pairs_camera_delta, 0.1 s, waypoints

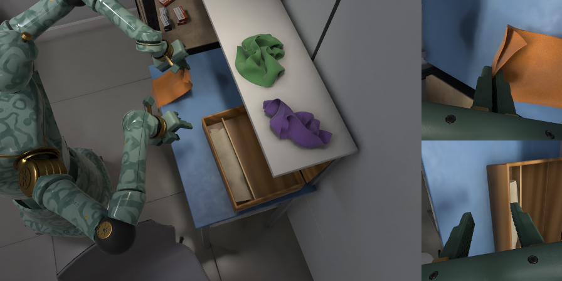R -91 -28 1106, 50 7 87, 72 -59 -37, 49. L -90 -259 1228, 47 20 86, -83 44 35, 3. Base. Camera 1144, 0 -40 -92

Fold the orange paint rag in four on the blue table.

R: position x=+1 y=+0 z=+0 rotation rx=+0.1 ry=-0.1 rz=+0.4 | L: position x=+5 y=-1 z=+1 rotation rx=+0.1 ry=+0.1 rz=+0.0 grip=-3 | base forward=+0 left=+0 turn_left=+0.0
